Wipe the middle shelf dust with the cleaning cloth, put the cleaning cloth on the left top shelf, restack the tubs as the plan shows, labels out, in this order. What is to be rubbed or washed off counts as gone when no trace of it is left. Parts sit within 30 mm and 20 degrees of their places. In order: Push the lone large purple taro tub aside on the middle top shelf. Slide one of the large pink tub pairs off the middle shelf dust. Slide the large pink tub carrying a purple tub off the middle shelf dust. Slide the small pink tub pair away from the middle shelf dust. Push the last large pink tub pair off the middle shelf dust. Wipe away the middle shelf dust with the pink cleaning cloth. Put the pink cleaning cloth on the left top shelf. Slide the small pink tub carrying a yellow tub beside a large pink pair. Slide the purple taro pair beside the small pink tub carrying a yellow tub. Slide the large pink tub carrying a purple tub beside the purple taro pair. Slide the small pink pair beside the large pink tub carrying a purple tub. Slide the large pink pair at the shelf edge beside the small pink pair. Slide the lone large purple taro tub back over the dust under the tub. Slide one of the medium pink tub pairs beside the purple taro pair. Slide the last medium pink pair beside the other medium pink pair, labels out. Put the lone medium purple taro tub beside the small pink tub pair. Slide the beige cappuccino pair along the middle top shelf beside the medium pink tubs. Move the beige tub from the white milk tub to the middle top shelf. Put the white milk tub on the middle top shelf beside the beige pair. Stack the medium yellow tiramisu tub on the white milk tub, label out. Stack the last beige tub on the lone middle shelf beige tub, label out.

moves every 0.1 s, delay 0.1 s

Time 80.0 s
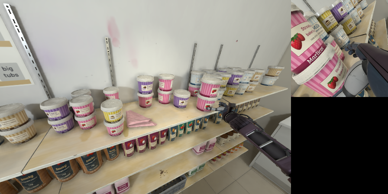C525 R606577383452517586588501548080t513470590i518608591m503609592r489609589l475604571e608577267 E507525

R452498471500484500500
R450497483500481500500
R451496493500480500500
R457495502500480500500
R462494506500481500500
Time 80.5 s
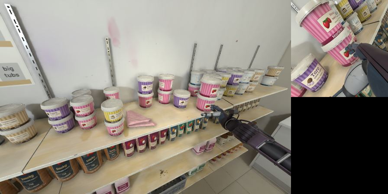C525 R585576370433517572573501568080t513470590i518608591m503609592r489610589l475604571e614575258 E507525

R471494507500485499500
R481494506500490499500
R490497502500495499500
R495498500
hold
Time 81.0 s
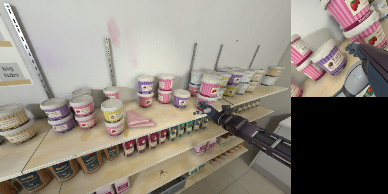C525 R573573372419517556557500582080t513470590i518608591m503609592r489610589l475604571e612565264 E507525

hold
B500504500
R498499499 B500514499
B500529499
B499544498
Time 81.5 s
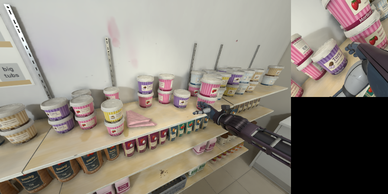C525 R572574372419517555556501583080t513470590i518608591m503609592r489610589l475604571e610565265 E507525

B499555498
B499560498
B500561498
B500556498
B500545498
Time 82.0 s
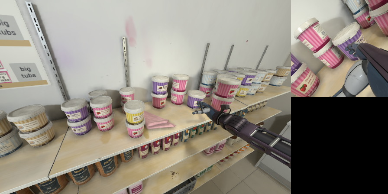C525 R572573372419518555556500583080t513470590i518608591m503609592r489610589l475604571e613565264 E507525

B499531499
B499515500
hold
hold
hold
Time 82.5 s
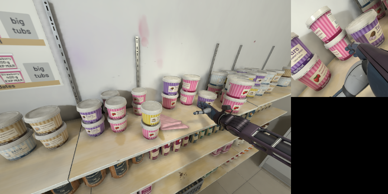C525 R574573372419518556557500582080t513470590i518608591m503609592r489610589l475604571e614565264 E507525

hold
hold
hold
hold
hold
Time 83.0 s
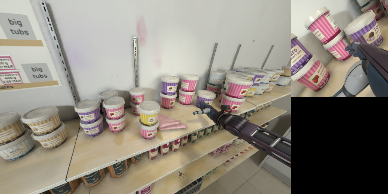C525 R573573372419518555556501583080t513470590i518608591m503609592r489610589l475604571e612565264 E507525

hold
hold
R492500505
R487502512500501500500
R480504522
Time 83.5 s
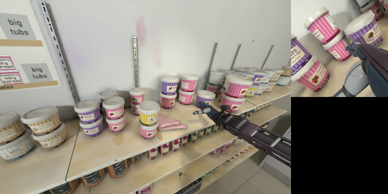C525 R572573373419518555556501583080t513470590i518608591m503609592r489610589l475604571e612565265 E507525

R475505528500502500500
R472505531
R474504529501502500500
R479502523501502499500
R485502515
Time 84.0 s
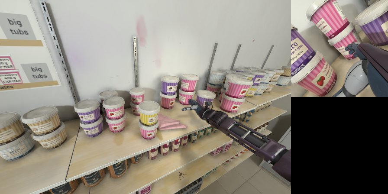C525 R562576385420517557558500582080t513470590i518608591m503609592r489610589l475604571e602571277 E507525

R492500507
R496500502500501500500
hold
hold
hold
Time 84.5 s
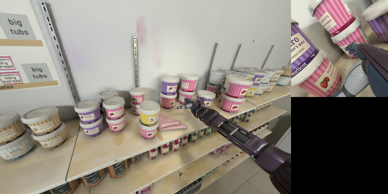C525 R558577390421518558559500580080t513470590i518608591m503609592r489610589l475604571e598573282 E507525

R494501507
R489503516
R481504525501500501500
R475504530
R471502530
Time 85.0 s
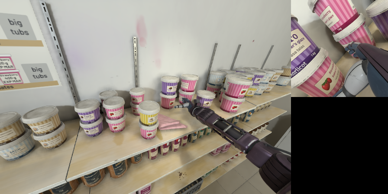C525 R555578396421517558559500581080t513470590i518608591m503609592r489610589l475604571e593573287 E507525

R472500526t500504503i500495504m500495504r500495504l501496505
R478499519t500505504
R485498513i500495504m500495504r500495504l501496505
R492498507t500503503i500495504m500495504r500495504l501495504
R496498502t500499500i500495503m500495503r500495504l501495504
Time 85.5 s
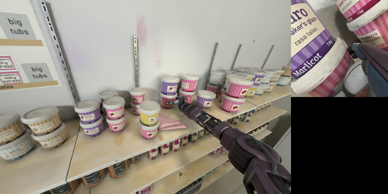C525 R544579407421517558559500581080t513473593i518604595m503605596r489605592l476600576e578568297 E507525

Rt500498498i500495504m500495504r500495503l500496504
Ri500495503m500495503r500495503l500496504
Ri500495503m500495503r500495503l500495505
Ri500494503m500495503r500496503l500496503
Ri500495503m500495503r500496503l500492505
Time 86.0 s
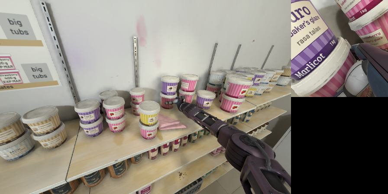C525 R543578408421517559559500580080t512471591i518596600m503597601r489598597l476593582e576567298 E507525

Rm500496503r500495503l500495504
Ri500501499m500495502r500495503
Rm500495502r500494502
Rm500495501r500494501l500496502
Rt501504503i500498501m500499500r500497500l500501499
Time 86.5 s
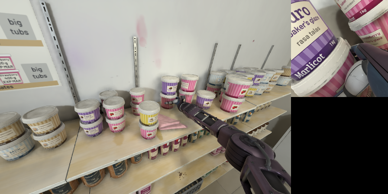C525 R543578408421517559559500580080t512470590i518594601m503591604r489591602l477585587e576567298 E507525

Rt501506504i500496502m500499500
Rr500499500l500504498
hold
Rl499502499
Rm500498500
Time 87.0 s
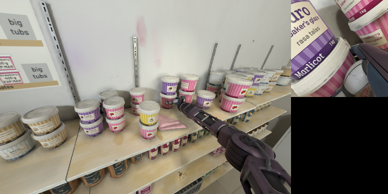C525 R543578408421517559559500580080t512471591i518593602m503591604r489589602l477586587e576567298 E507525

R497499500r500498501
R497499501499501499500t502505504
hold
hold
R497500500499500500500i499496502m500496502
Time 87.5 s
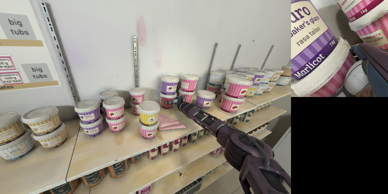C525 R543578408421518559560500580080t513475594i518592602m503591604r489588602l476586587e575567298 E507525

Ri500495502m500495502
Rt500501500r500498501
Ri500495502
R498500497
R503500493m500496500
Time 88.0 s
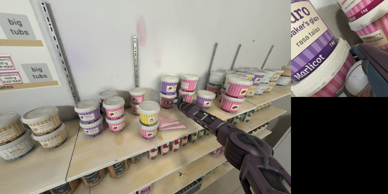C525 R543578409421518559560500580080t512476595i518591603m504589606r489587603l476586587e575566299 E507525

R509500487
R515499480500501500500t501505503i500495502m500496500r500501500
R520498476t502507504i500495502m500496500
R523498476501501500500t502507504i500495502
R519499481t501508504i500494502m500496500
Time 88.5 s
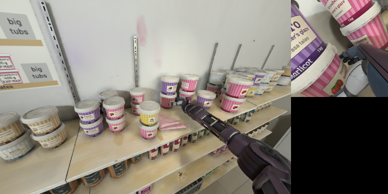C525 R550578402422518560561501579080t512482598i518586605m504584605r489588603l476586587e584572293 E507525

R509500490t500507503m500497500
R501500497500500500500t500495498i500499499m500495500r500497499l501497502
Rt500493497i500501499m500495500
Ri500502499m500495500r500497499
Rt500496498i500503498m500495500r500496500l500498501
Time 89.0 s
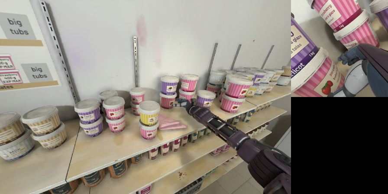C525 R554579399422518560561500579080t513482599i518579607m504578605r489585602l477584588e590573289 E507525

Ri500503498m500495500r500495500l500498501
Rm500495500r500495500l500498501
Rt500495497i500508498m500495500r500495500l500498501
Rm500495500r500495500l500497501
Rt500496497m500495500r500495500l500497502
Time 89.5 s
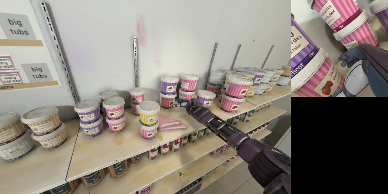C525 R554579399422518560561500579080t513477596i517582606m504571605r489578602l477581589e590573289 E507525

Rm500495500r500495500l500497501
Rm500495500r500495500l500492502
Rm500495500r500495500l500495501
Rm500495500r500495500l499496500
Rm500495500r500495500l499500499
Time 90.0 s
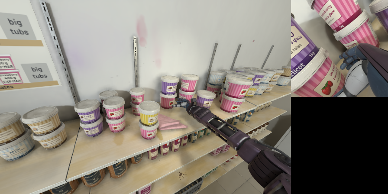C525 R554578399422518560561500579080t513474594i518587605m504563605r490571602l478570593e590573289 E507525

Rm500495500r500495500l499501499
Rm500495500r500495500l499502498
Rm500495500r500495500
Rm500495500r500495500
Rm500495500r500495500l500498499
